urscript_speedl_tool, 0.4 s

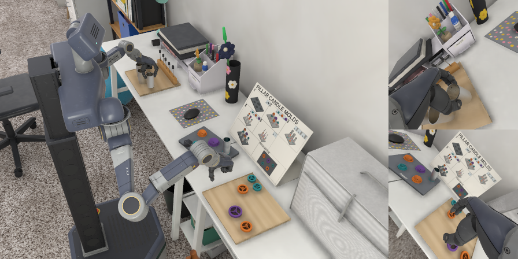R 84 1161 1090, 0 100 0, 70 0 72, 57, tips 15 10 125, 23 82 125, 7 82 125, -10 40 66, -21 39 59. L -272 1221 1923, -1 100 0, -88 0 -47, 38, tips 15 -20 124, 24 -72 125, 7 -73 125, -10 -40 61, -21 -40 55. Base. Camera 1323, -1 65 76, 100 1 0

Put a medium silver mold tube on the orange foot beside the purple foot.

speedl(in_tool([0.000, 0.000, 0.000, 0.00, 0.00, 0.00]), a=5) # right
rq_move(104) # right
set_thumb([0.000, 0.000, 0.000]) # right
set_index([0.000, 0.000, 0.000]) # right
set_middle([0.000, 0.000, 0.000]) # right
set_ring([0.000, 0.000, 0.000]) # right
set_little([0.000, 0.000, 0.000]) # right
speedl(in_tool([0.223, -0.005, -0.027, 0.00, 0.00, 0.26]), a=5) # left
rq_move(195) # left
set_thumb([0.000, 0.000, 0.000]) # left
set_index([0.000, 0.000, 0.000]) # left
set_middle([0.000, 0.000, 0.000]) # left
set_ring([0.000, -0.001, -0.008]) # left
set_little([-0.002, -0.001, -0.006]) # left
set_base([0.000, 0.000, 0.000])
